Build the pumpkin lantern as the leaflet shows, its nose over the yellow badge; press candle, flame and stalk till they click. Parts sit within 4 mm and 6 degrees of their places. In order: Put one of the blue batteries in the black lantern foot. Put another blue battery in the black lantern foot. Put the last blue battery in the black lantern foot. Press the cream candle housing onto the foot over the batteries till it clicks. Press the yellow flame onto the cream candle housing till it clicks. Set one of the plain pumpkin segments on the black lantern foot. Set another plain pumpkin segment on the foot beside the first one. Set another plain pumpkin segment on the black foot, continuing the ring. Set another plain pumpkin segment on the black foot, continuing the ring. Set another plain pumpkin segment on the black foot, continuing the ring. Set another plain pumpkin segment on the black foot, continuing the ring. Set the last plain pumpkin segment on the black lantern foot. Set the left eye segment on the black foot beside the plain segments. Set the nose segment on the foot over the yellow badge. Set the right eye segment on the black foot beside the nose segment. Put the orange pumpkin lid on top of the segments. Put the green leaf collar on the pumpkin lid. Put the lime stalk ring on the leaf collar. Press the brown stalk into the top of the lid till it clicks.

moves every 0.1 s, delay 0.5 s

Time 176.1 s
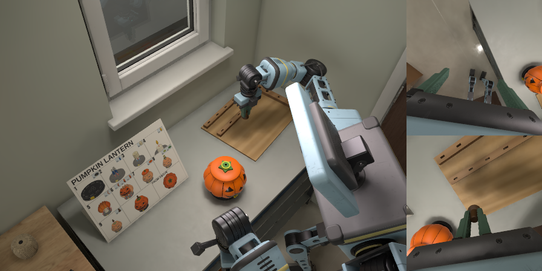C550 R538771503499600500581501559015e608738535 L511742337499600500494500600110e557704278

R475486443
R475489446
R477494453
R480499461
R485507471
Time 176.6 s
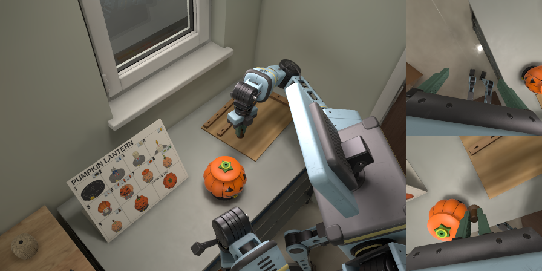C550 R530763470500600500581500559015e579734529 L511742337499600500494500600110e557704278

R490512481e488501489
R495513492e496501496
R498511498
hold
R500502500
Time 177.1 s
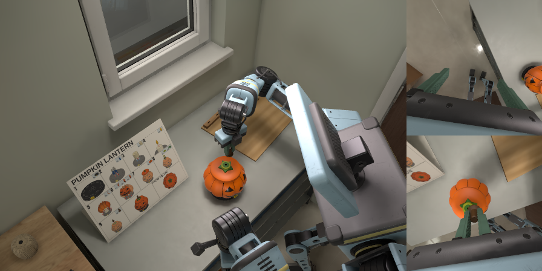C550 R518760445500600499581500559015e553729512 L511742337499600500494500600110e557705278

R500500500500501500500
hold
hold
R500504500499500500500
R500507501
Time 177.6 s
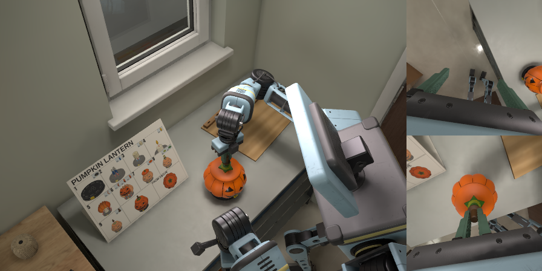C550 R516765442500600499581501559015e549730509 L511742337499600500494500600110e557705278

R500509501499500500500
R500508500
R500505500
hold
hold
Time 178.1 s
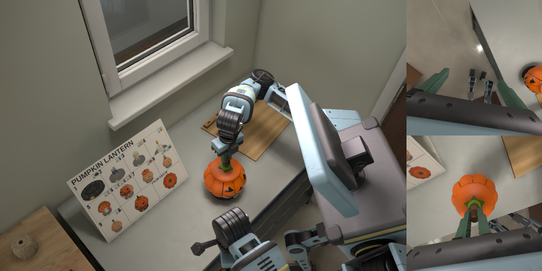C550 R516766442500600498581501558015e549730509 L511742337499600500494500600110e557705278

hold
R500504500
R500508500
R500511500
R500514500
R500518500
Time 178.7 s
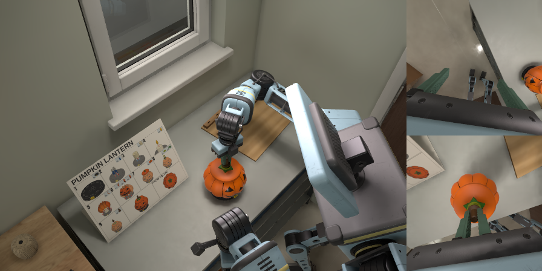C550 R516769442500600498581502558015e550732510 L511742337499600500494500600110e557705278

R500521500
hold
hold
R500516501
R500513501
